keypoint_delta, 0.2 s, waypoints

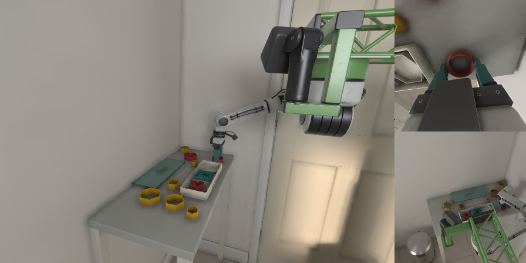R 130 406 1006, 0 100 0, 32 0 95, 64. Camera 434, 1 25 97, 100 -4 0

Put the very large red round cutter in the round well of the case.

R500473500501501505498501496
